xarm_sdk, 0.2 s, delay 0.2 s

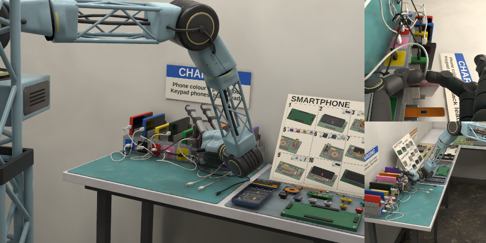R 746 -405 100, 78 63 3, -1 -3 100, 2, tips 0 -16 157, 30 101 174, 0 10 157, -30 105 172. Camera -938 -543 495, 97 10 -20, 12 -99 5
arm.set_servo_cartesian([746.4, -405.3, 100.2, 88.5, -1.3, 128.7])
arm.set_gripper_position(13)
arm.move_thumb(0.0, -15.6, 156.6)
arm.move_index(30.3, 101.0, 173.6)
arm.move_middle(0.0, 10.1, 157.3)
arm.move_ring(-30.3, 105.0, 171.8)

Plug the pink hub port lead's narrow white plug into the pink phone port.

arm.set_servo_cartesian([758.2, -408.6, 102.0, 88.5, -1.2, 128.9])
arm.set_gripper_position(0)
arm.move_thumb(0.0, -13.1, 156.1)
arm.move_index(30.3, 104.8, 171.1)
arm.move_middle(0.0, 6.7, 157.7)
arm.move_ring(-30.3, 105.9, 170.7)
